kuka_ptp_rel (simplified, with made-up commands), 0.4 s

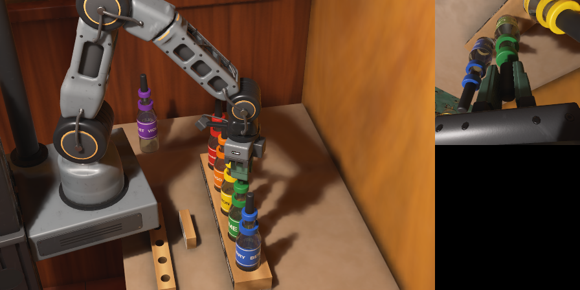R joints 24 8 129 0 43 17, 369 -134 252, 0 0 -100, 65 76 0, 19. Torso joints 554. Base. Camera -74 -1098 1178, 29 72 -63, 93 -37 0

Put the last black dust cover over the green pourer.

PTP_REL {A1 -0.01, A2 1.90, A3 0.49, A4 -0.01, A5 -2.28, A6 0.02}
GRIP(41.6)
